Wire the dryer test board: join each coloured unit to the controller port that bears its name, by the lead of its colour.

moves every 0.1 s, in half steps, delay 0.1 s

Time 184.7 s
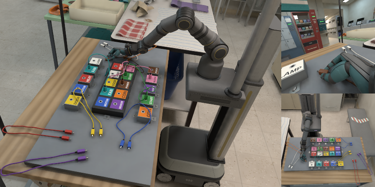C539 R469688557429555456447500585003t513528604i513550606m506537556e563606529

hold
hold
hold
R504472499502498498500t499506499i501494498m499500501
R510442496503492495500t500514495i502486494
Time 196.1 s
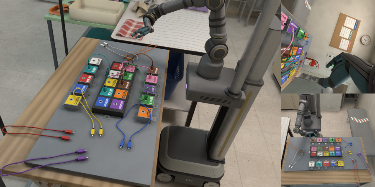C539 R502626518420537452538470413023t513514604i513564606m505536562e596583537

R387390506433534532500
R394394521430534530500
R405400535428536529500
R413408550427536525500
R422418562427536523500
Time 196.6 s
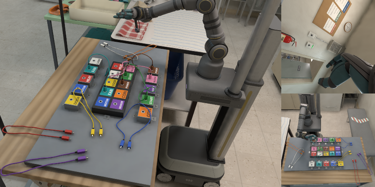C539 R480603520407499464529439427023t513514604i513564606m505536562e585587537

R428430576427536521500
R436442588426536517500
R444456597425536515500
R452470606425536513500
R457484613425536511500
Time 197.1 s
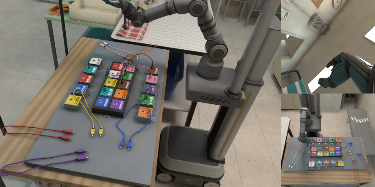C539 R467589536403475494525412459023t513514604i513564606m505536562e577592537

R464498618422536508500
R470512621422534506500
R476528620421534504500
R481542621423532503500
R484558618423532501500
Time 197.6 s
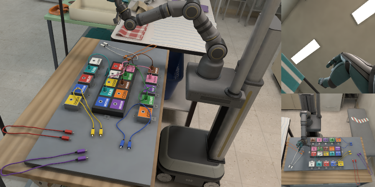C539 R460590560407477529525403503023t513514604i513564606m505536562e570597539

R490572615423532499500
R495590609422530497500
R498604602420528498500
R500620591420526496500
R502630583420526496500
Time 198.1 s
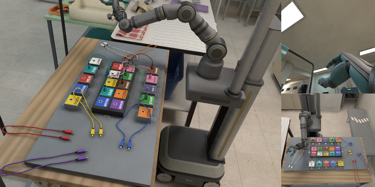C539 R459606583416500554530417547023t513514604i513564606m505536562e565603543

R507640572420524496500
R511648561420524496500
R515656548422524497500
R516660536422524497500
R521664525425524499500
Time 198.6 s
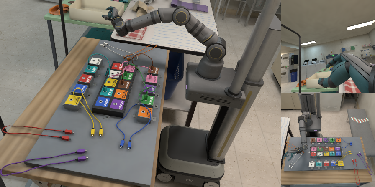C539 R460637597426534558539451578023t513514604i513564606m505536562e561610548

R521664515429522498500
R522656508437522499500
R521638502449518499500
R516612499465512500500
R512584498
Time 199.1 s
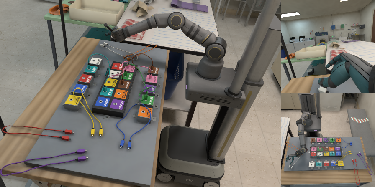C539 R465669599434558548551488585023t513514604i513564606m505536562e557619553

R508556499492502499500
R504530499
hold
hold
hold
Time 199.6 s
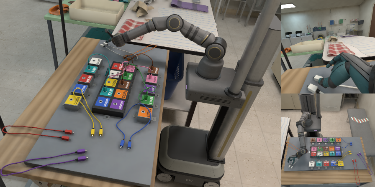C539 R466678598435561545553493585023t513514604i513564606m505536562e556623554

R488518510494500503500t500503500i500496500
R475534519489502506500t500506500i500494500
R472548523487502506500i500494500
R475546519489500506500t500505500i500494500
R484534513t500504500i500494500
R491522508t500504500i500494500
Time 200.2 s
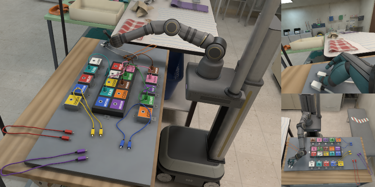C539 R462685601434562542553499585014t513520604i513558606m505536562e554631555

R496512503t499504500i500494500
Rt499503500i500493500
Rt499504500i500493500
Rt500504500
Rt500503499i501493498
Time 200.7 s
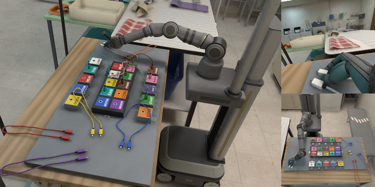C539 R461687602433562541553501585004t513526604i513550607m505536562e553634555

Rt501511496i503485494m500500498
Rt502518493i504478490m500500497
Rt501515495i503484493
R502484498t501511496i501488495m500500497
R503458491500498498500t501512496
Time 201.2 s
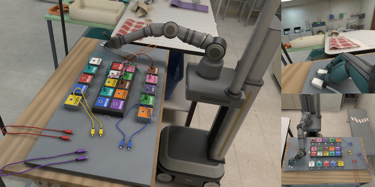C539 R461688602433562541553501585002t513527604i515547606m505536560e553634555

R506420475497490492500m500500497
R510386452491478481500
R514368431485464470500
R517366414483452460500t502513496i502486495m500500498
R518380404484444454500t503516495i503484493m500500498
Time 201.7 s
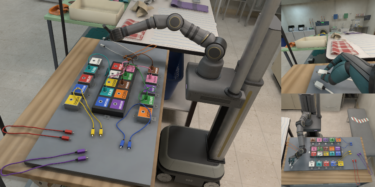C539 R462673595435568532545500589003t512527604i513547606m505537556e558620555

R517400398487440449500t503519493i504481491m500500498
R515424398491440447500t503521492i504479490m500501498
R514448396495440446500t503524490i504477488
R513468398501440445500t503522491i504479490
R513482398505440446500t502514495i502486494m500501499
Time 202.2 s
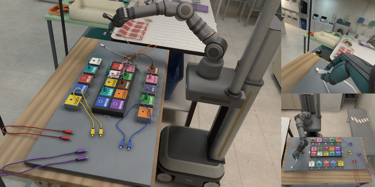C539 R466654574455589503507500600002t513527604i514546606m506537553e565607554

R513492398509438446500t502512496i501488495
R513496398513438447500
R512498396517440448500
R514500394522440451500
R514502394526440453500
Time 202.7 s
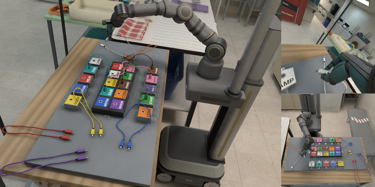C539 R469652553491600498464498593003t513527604i513547606m506538553e562608548

R514500394529440456500
R514502394533440458500
R516500394536440461500
R518502393540440464500
R518502393543440470500
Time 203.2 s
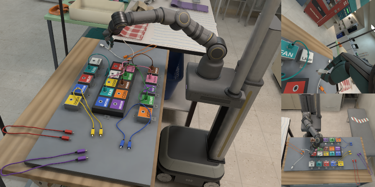C539 R473652532518596522429498570003t513527604i513547606m506539553e558612535

R520516395546440474500
R520534395547440478500
R517558414540450483500
R511582445527468489500
R506588475
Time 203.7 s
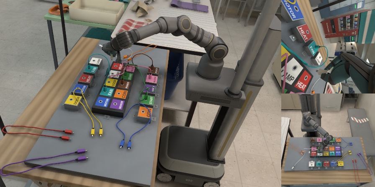C539 R477656512518580558406497534003t513527604i513547606m506539552e558614524

R501580496t502513496i503486495m500499500
R502556500t502512497i502487496
Ri502487495
R500512502
Rt501512496
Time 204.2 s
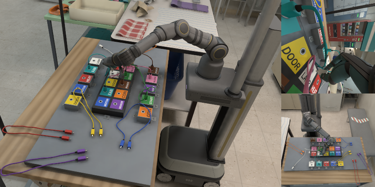C539 R478670509516576563404497528003t514527604i513547606m506538553e556618522

hold
R500498502
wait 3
R503498504
hold
hold
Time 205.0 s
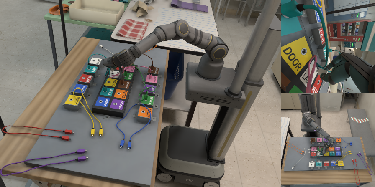C539 R478671509516576563404497528003t514527604i514547606m506538553e556618522

hold
hold
R498500498501500496500
R495502495503500493500
R497508494503500493500
R497512496
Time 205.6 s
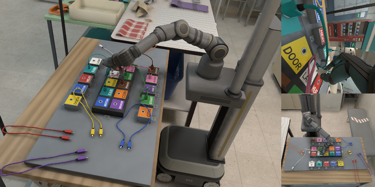C539 R478671509517575564404498528003t514527604i514547606m506538553e556619522

R500512500t500512497i502486495
R500508502
R504504510
R505500517t501513496i503486495
R508500525
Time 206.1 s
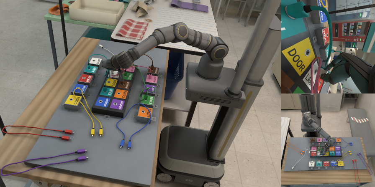C539 R477673508518574564404499528003t513526605i513546606m506538553e555621520

R507498527
R505498519
hold
R499498496
R496498487
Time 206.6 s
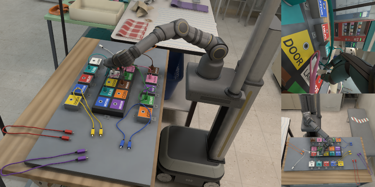C539 R479673512518574564404499528003t513526605i517546606m506538553e556618524

R495498485
R496500487
hold
hold
hold
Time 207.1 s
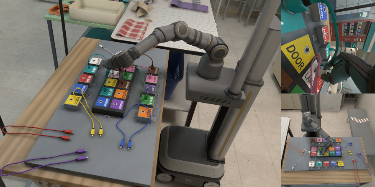C539 R478673510519574564404500528003t513526605i517546606m506538553e556620522

hold
R502496500503500508500
R504494499507500517500
R504492499508500523500
R504492499508500525500
R502494502507500519500
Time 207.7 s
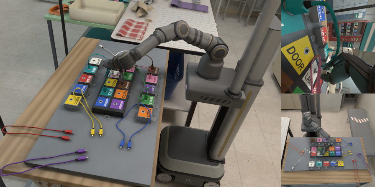C539 R478672509513574566404492528003t513526605i517546606m506538553e556618521

hold
hold
R500498502
hold
hold
R500502502
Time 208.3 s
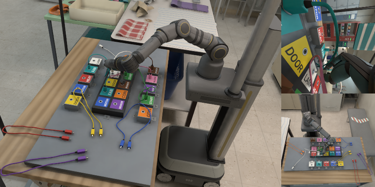C539 R478672509507572569405483528003t513526605i517546606m506538553e557617521

R501506504498500500500
R501510504
R501510504
R500510502
R500508502
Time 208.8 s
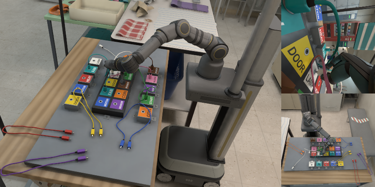C539 R478673509507573568405483528003t513526605i517546606m506538553e557617521

hold
R500504502t502515495i500484493
Rt502517494i500481492
Rt503520493i501479490
Rt504522491i501476488
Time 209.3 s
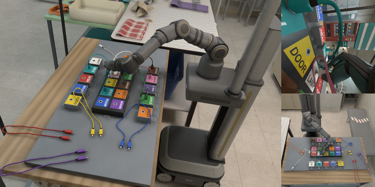C539 R478674509507573568405483528002t511527604i516546606m506538553e557618521

Rt505525490i503474486
Rt505522491i504476488
Rt504520493i503479490
R502504502t505527489i505472485
R504510501t505525490i504474487
R506514499500498500500t506528488i505471484
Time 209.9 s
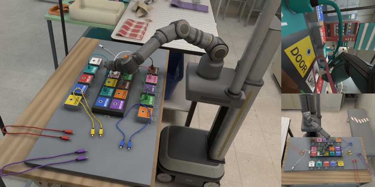C539 R478674509507573568405483528002t510527604i514546606m506538553e557618521

R506516499500494500500t507530486i506468481
R506518501500486500500t508531485i507466480
R507516503500478500500t507531485
R509518503500472498500
R507516503500466498500i508465479
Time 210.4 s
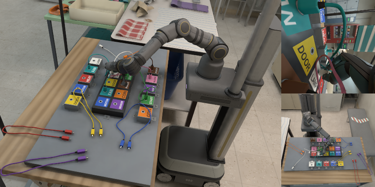C539 R479675509502573569404482522001t508529604i513547606m506538553e557616523

R507518505500462498500
R507514505500460498500
R507510507500466498500
R503502506
R499498506
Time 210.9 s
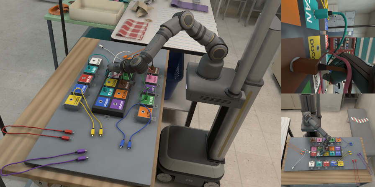C539 R479677509485572568402482498000t508530603i513548607m506538553e561608529

R499498506
hold
hold
R499498506
Rt506522491i505474487m500500502
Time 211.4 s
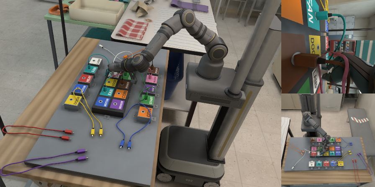C539 R479676509483572567402483494000t509530604i513548607m506538553e562607530

Rt504505498i501494496m500499506
R501496504t503493501i499508499
R502490500t503491501i499510499m500500504
R503480491t502491500i499511499
R506464477t501495500i500506500m500500502
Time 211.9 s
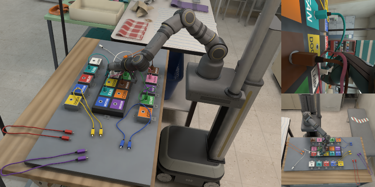C539 R479675509483573567402483494011t512523605i513555605m506537559e562606530

R508448466t500499500i500501500
R511438459t500501500m500500502
R511438459m500500502
R509454472
R505474485
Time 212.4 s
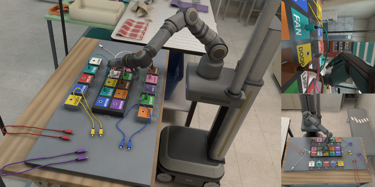C539 R481665502483573567402483494014t513521604i513558605m506537561e564604528

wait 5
R498500502
hold
hold
hold
R497474509496504499500t500496500i500503500
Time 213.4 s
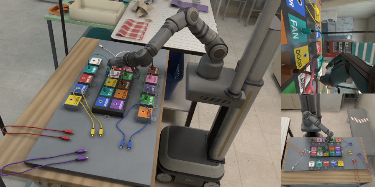C539 R481663501483572567402483494014t513521604i513558605m506537562e565603527

R496448521489510498500t500494500i500506500
R487434551475526498500
R479438579463542498500
R473456602454554502500
R473472610448560505500
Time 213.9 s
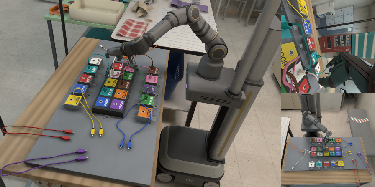C539 R479655508493581558402484511023t513515604i513564605m506537562e566601530

R475484612447560511500
R475492614448560515500
R475496614451560519500
R478498616452560525500
R480498615454560528500
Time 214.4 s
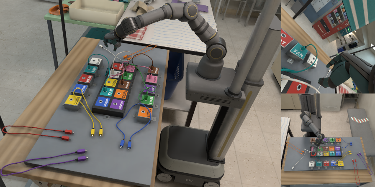C539 R474652530503597525417489555023t513515604i513564605m506537562e566601539

R482498615457560534500
R481498613462560537500e513500549
R481500611465560543500
R482504609469560546500
R482508607474560549500
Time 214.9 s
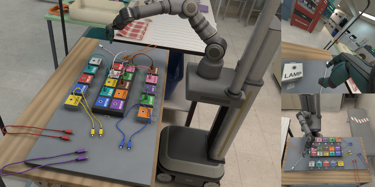C539 R469652551483599499450493586023t513515604i513564605m506537562e568601549

R484516606480560550500
R484526604485560551500
R483538602491560554500
R483550598496560556500
R482564595501560555500
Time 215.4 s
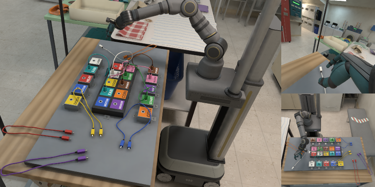C539 R465657573449586501492494600023t513515604i513564605m506537562e569602554

R483578588505558554500
R486588573508552547500
R490590557511544541500
R494580536509530527500
R497564517
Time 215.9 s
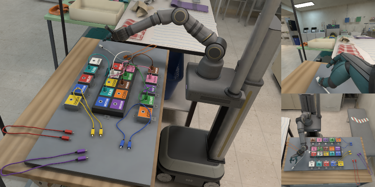C539 R461672589429565527531494595023t513515604i513564605m506537562e561613553

R499540506
hold
hold
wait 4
R502498500
hold
